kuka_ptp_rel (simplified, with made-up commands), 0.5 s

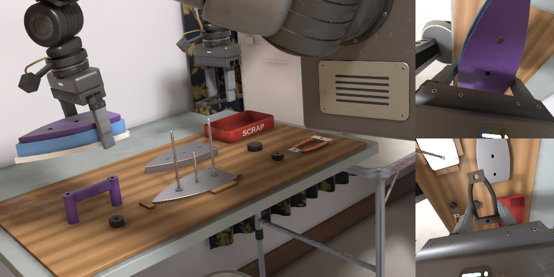R joints 110 20 -118 96 -67 16 86, 548 -176 934, 0 1 -100, 98 -19 -1, 53. L joints 119 31 -127 104 -57 23 -119, 527 234 966, -3 -13 -99, 98 -19 0, 103. Torso joints 701. Base. Camera -222 796 1237, 62 -72 -31, -78 -62 -10

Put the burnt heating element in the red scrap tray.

R: PTP_REL {A1 -2.59, A2 6.84, A3 -7.03, A4 -10.52, A5 3.34, A6 1.18, A7 -16.72}
R: GRIP(43.5)
L: PTP_REL {A1 0.10, A2 0.04, A3 0.01, A4 0.01, A5 -0.04, A6 0.09, A7 -0.02}
L: GRIP(93.1)
SET_torso({t1 -0.8})
